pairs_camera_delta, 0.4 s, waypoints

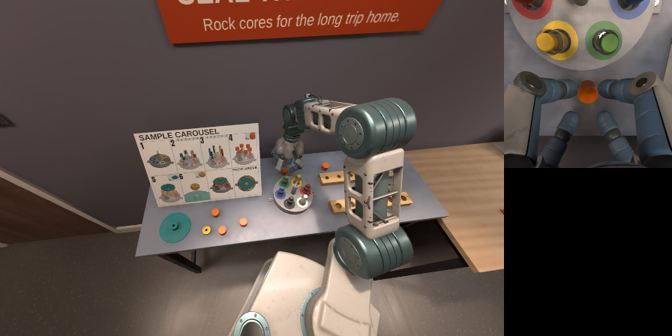R 144 -11 806, 1 63 78, -79 -48 39, 40, tips 0 -30 157, 29 0 157, 0 29 157, -29 0 157. Base. Head 31 55. Camera 714, 0 -57 -82

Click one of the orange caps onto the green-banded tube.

position x=+0 y=+19 z=+26 rotation rx=+0.1 ry=+0.0 rz=+0.0 grip=+1 thumb thumb_x=+0 thumb_y=+0 thumb_z=+0 index index_x=+0 index_y=+0 index_z=+0 middle middle_x=+0 middle_y=+0 middle_z=+0 ring ring_x=+0 ring_y=+0 ring_z=+0
